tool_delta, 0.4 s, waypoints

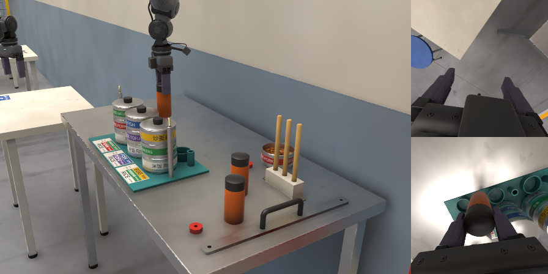R -149 378 1381, 0 100 0, 39 0 -92, 51. L -837 404 1727, 0 100 0, 84 0 -54, 94. Base. Camera 583, 0 38 93, 100 0 0

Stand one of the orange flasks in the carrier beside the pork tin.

R467438540500499486490 L500500500500500500500
